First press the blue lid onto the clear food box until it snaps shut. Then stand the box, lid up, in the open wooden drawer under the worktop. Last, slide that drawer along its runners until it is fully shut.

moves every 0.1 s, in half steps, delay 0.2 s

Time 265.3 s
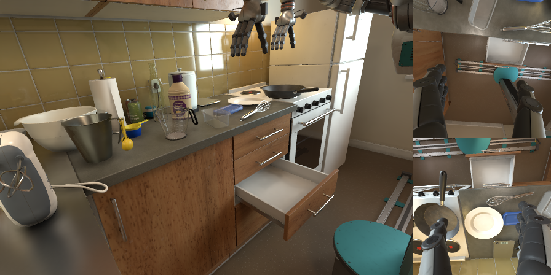C522 R596498524500600500424500434126t500425645i523574647m500574647r477574647e676452551 L539500442500600500576500565126t500576645i523426647m500426647r477426647e574422370

hold
B500503501
B500511503
B501521506
B501532509
B501542512
B502550515
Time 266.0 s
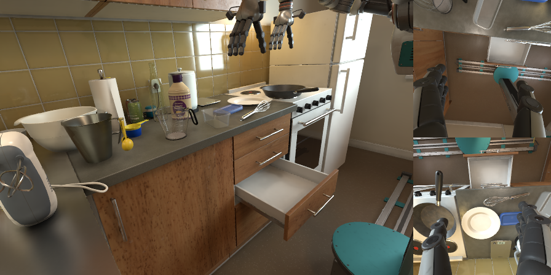C522 R589498518500600500426499433126t500425645i523574647m500574647r477574647e668452545 L533500435500600500575501567126t500576645i523426647m500426647r477426647e569421362

B503557517
B504561518
B505564519
B506566519
B507566519
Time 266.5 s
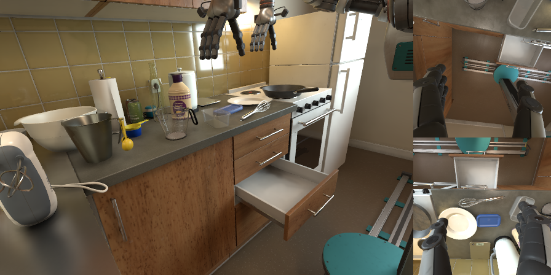C522 R558498490500600500430500429126t500425645i523574647m500574647r477574647e636452523 L508500404500600500570500571126t500576645i523426647m500426647r477426647e549422335

B508563519
B508558518
B507553516
B507546513
B507537511
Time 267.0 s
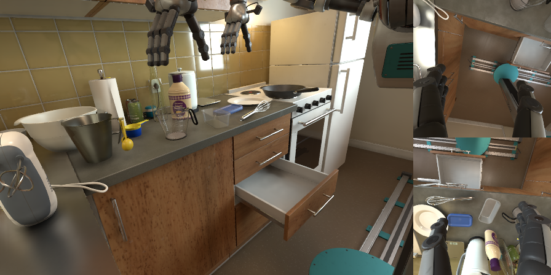C522 R525498460500600500435500424126t500425645i523574647m500574647r477574647e602452499 L481501371500600500565500576126t500576645i523426647m500426647r477426647e528422305

B505527508
B504518505
hold
hold
hold
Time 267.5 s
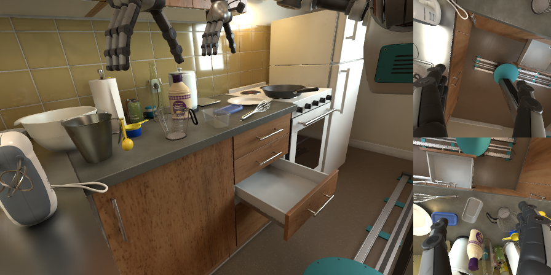C522 R512498448500600500437500422126t500425645i523574647m500574647r477574647e588451489 L471501358500600500563500578126t500576645i523426647m500426647r477426647e519422293

hold
hold
hold
hold
hold
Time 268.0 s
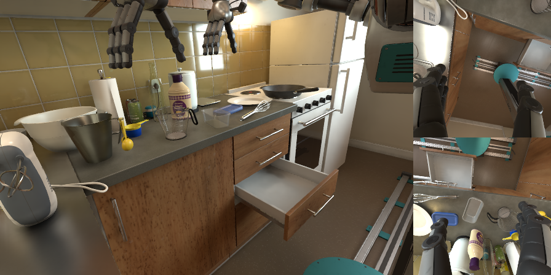C522 R513498449500600500437500422126t500425645i523574647m500574647r477574647e588452490 L472500359500600500563500578126t500576645i523426647m500426647r477426647e520421294

hold
hold
R503514525500488500500t500502500i500498500m500498500r500498500
R505530553500474500500t500505500i500495500m500495500r500495500
R510544578500462500500
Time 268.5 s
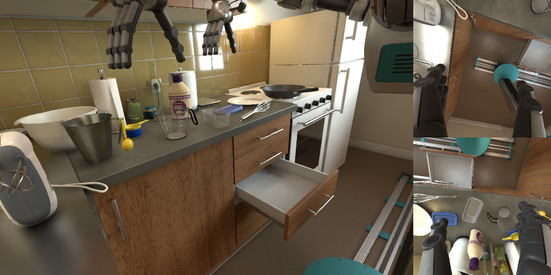C522 R514499451500600500440500420126t500425645i523573647m500573647r477573647e589452491 L472500358500600500563500578126t500576645i523426647m500426647r477426647e520421294

R512550594500456500500t500504500i500496500m500496500r500496500
R513554601500454500500t500503500i500496500m500496500r500496500e536538551
R514554599500452500500t500503500
R512554596502452500500t500502501i500499500m500499500r500499500
R512554596502452500500t500512502i500494501m500494501r500494501
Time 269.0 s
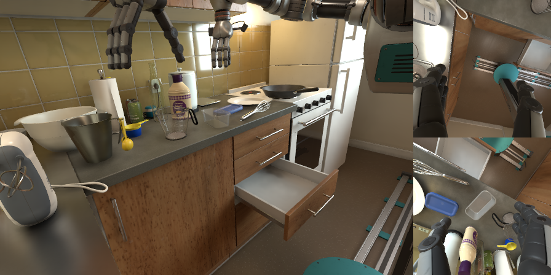C522 R517512476500600499477499403116t500432645i523565647m500565647r477565647e598463505 L472500359500600500563500578126t500576645i523426647m500426647r477426647e520422293

R514556599500452500500t500501500i500501500m500501500r500501500
R513556601500452500500t500508502i500496501m500496501r500496501e529532528
R513554601502452500500t500496498i500502499m500502499r500502499e527530524
R512554596502452500500e526532519
R513562590502454500500e518532514
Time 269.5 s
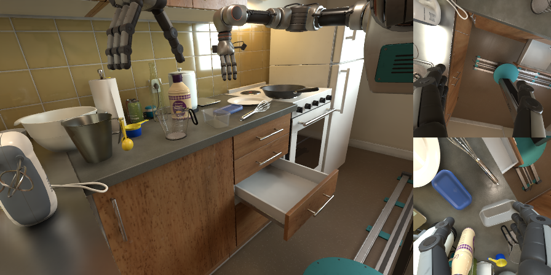C522 R521527503500600500522499403107t500438647i523563648m500563648r477563648e606474513 L472500359500600500563500578126t500576645i523426647m500426647r477426647e520421293

R509572584502456500500e515536512 Le500502500
R509580574500460500500
R506584561500466502500
R507576541502476502500
R503554525502486500500
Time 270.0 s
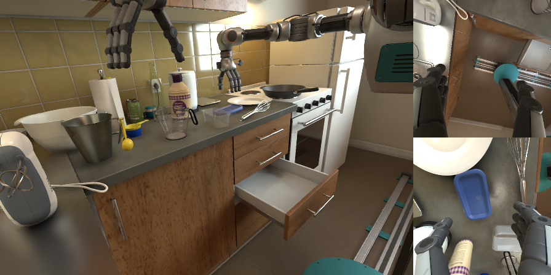C522 R524548525500600499558499419113t500434645i523565647m500565647r477565647e609485515 L472500359500600500563500578126t500576645i523426647m500426647r477426647e520422293

R501528510502492500500
R500510502
hold
hold
R496520498502502496500
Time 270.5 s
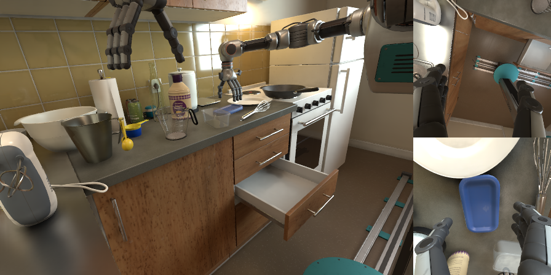C522 R524555528500600500564500423113t500433645i523565647m500565647r477565647e609489515 L472500359500600500563500578126t500576645i523426647m500426647r477426647e520422293

R493544495505502495500
R491558495507502495500
R492560497505502495500t500504500i500497500m500497500r500497500e480522479
R498548500t500510500i500492500m500492500r500492500
R500534500t500513500i500488500m500488500r500488500
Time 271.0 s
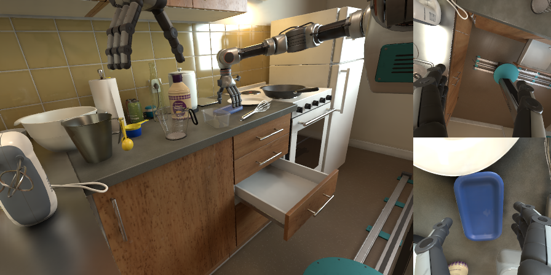C522 R523567528504600503563500422112t500434645i523564647m500564647r477564647e604494511 L472500359500600500563500578126t500576645i523426647m500426647r477426647e520421293

R500518500i500488500m500488500r500488500
R500506500i500495500m500495500r500495500
R500502500502500500500t500496500i500499500m500499500r500499500
Rt500501502i500498501m500498501r500498501
Rt500507502i500496501m500496501r500496501
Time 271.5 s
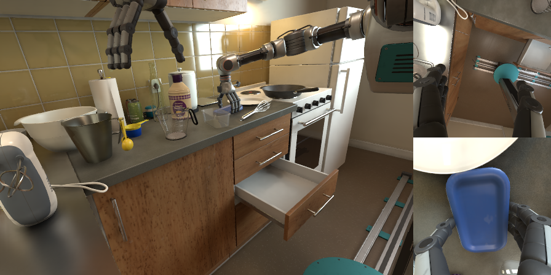C522 R523571528505600504562500422095t500441645i523554646m500554646r477555646e603496510 L472500359500600500563500578126t500576645i523426647m500426647r477426647e520421293

Rt500509502i500494501m500494501r500494501
Rt500509501i500491500m500491500r500491500
Rt500510500
R498500500t500511500
R491490493i500494500m500494500r500494500
R483476488
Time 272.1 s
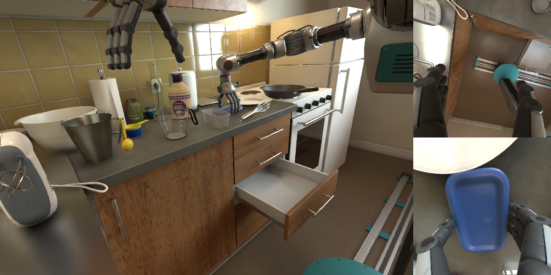C522 R523571528505600504562500422093t500441645i523552647m500552647r477552647e603496510 L472500359500600500563500578126t500576645i523426647m500426647r477426647e520422293

R483450488500504500500
R491428491500510500500
R496420487500518500500
R497424479500530502500e505456507
R498446466500546502500
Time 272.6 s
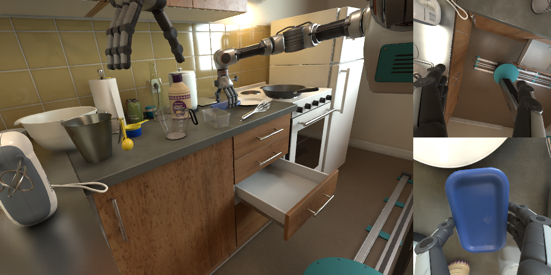C522 R519559525505600504558501419093t500441645i523552647m500552647r477552646e601490510 L472500359500600500563500578126t500576645i523426647m500426647r477426647e520422293

R500470454500560502500
R501490448500566502500
R503498446500568502500e503498504
R505504446500568502500e507498505
R503502446499568504500e504500502
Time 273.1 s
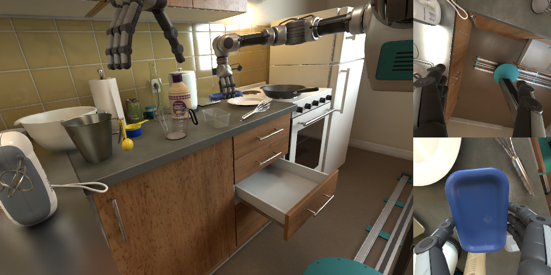C522 R519549513504600503511502401093t500441645i523552647m500552647r477552646e603485512 L472500359500600500563500578126t500576645i523426647m500426647r477426647e519421293

R503502446499570504500e502502502 Le498494500
R503504446498570502500e502502500
R505506446498568502500
R503500448500568502500
R503502448500568502500
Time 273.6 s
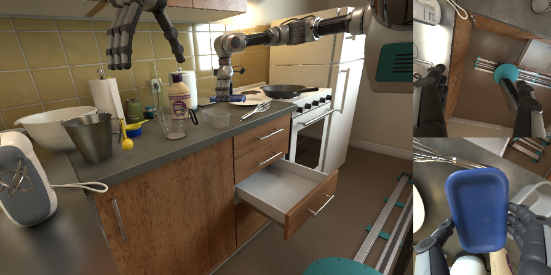C522 R520550499502600501448502414093t500441645i523552647m500552647r477552646e604486512 L472501359500600500563500578126t500576645i523426647m500426647r477426647e520422293

R502502450499564504500
R503502458500550502500
R502502472500536502500
R500502486498520502500
R501500496498506500500
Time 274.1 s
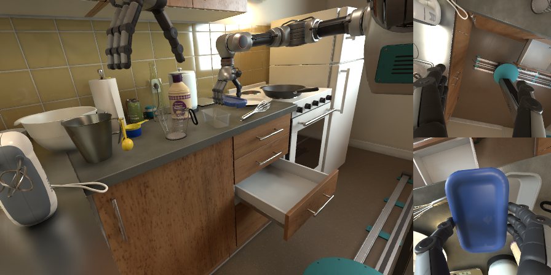C522 R521550486500600501411500455093t500441645i523552647m500552647r477552646e603487511 L472500359500600500563500578126t500576645i523426647m500426647r477426647e520422293

hold
R500500500
R496502498
R481504491501500504500e487498490
R460506483503500510500e480500483
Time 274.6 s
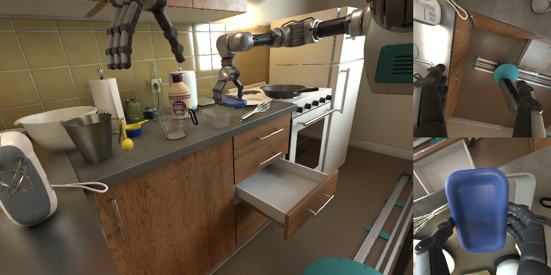C522 R521550484500600500409500460093t500441645i523552647m500552647r477552646e602488511 L472500359500600500563500578126t500576645i523426647m500426647r477426647e520422293

R443508473502500514500e469508474
R435514469500500516500e466516469
R449520475500500512500e475514475
R470526486501500508500
R487520494
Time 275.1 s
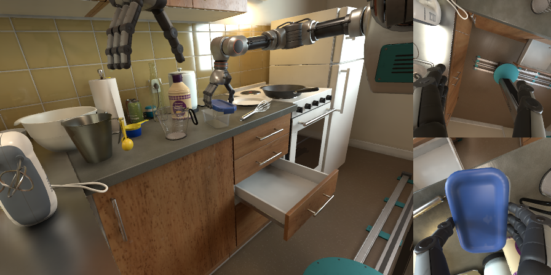C522 R507554478489599501409490460093t500441645i523552647m500552647r477552646e595490504 L472500359500600500563500578126t500576645i523426647m500426647r477426647e520422293

R496512499
R496504503
R492502503
R490500503
R492500503
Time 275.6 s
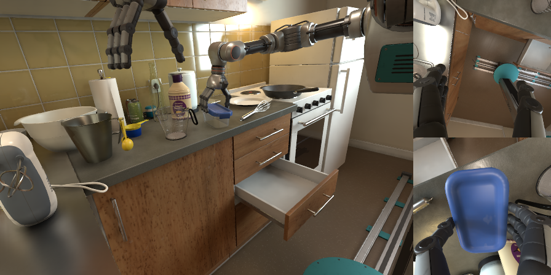C522 R504557478487599501409489460093t500441645i523552647m500552647r477552646e593492503 L472500359500600500563500578126t500576645i523426647m500426647r477426647e520422293

R492504503501500492500
R494508501500502484500
R494514501498502484500
R494516499500500486500
R498510500501500490500
